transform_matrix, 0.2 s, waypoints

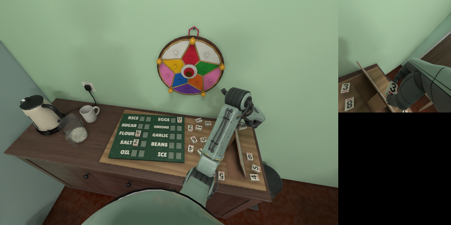R 430 -493 235, 4 -2 -100, -8 -100 2, 21, tips 20 28 149, 20 83 150, 9 54 75, -13 51 68. Base. Head -16 49. Camera 105 -22 832, 63 -19 -75, -28 -96 0
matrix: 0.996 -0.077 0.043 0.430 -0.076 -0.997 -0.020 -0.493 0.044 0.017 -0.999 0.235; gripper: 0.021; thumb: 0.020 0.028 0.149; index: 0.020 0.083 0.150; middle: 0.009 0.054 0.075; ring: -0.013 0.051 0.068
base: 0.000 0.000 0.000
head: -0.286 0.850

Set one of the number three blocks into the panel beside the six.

matrix: 0.957 0.285 0.053 0.479 0.285 -0.958 0.011 -0.390 0.054 0.004 -0.999 0.224; gripper: 0.006; thumb: 0.020 0.042 0.146; index: 0.022 0.070 0.147
base: 0.000 0.000 0.001
